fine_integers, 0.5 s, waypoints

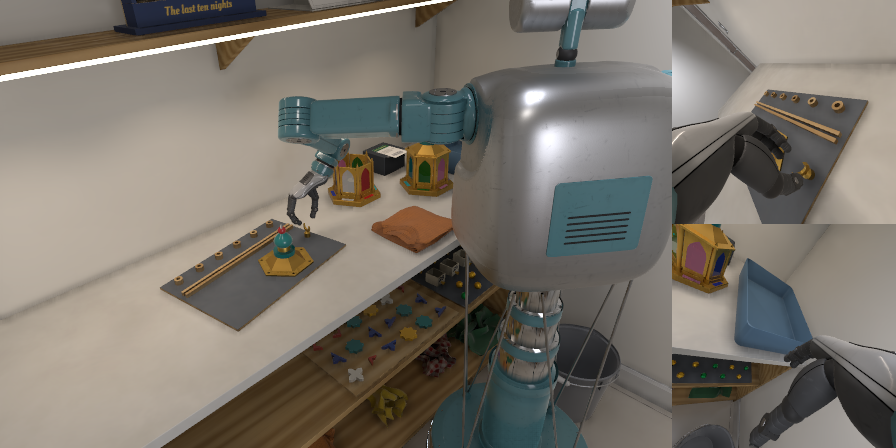R 399 -253 142, 0 0 -100, 100 0 0, 96, tips 15 -12 123, 21 106 124, 4 106 125. L 331 543 74, 0 0 -100, 48 -88 0, 34, tips 15 -22 124, 21 -71 125, 4 -72 125. Base. Camera -878 512 733, 87 -4 -50, -8 -100 -6
39889,-25327,14189,22208,22220,-1,9600,1502,-1200,12308,2122,10562,12426,404,10632,12533,33052,54295,7399,-30425,-7786,58,3427,1492,-2235,12402,2135,-7133,12509,360,-7192,12483,0,0,0

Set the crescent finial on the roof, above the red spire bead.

39891,-25329,14183,22209,22220,-3,9600,1500,-1198,12309,2123,10560,12426,403,10630,12534,33217,54159,2366,-30426,-7774,70,3453,1506,-2212,12404,2132,-7139,12507,363,-7198,12480,-13,10,0
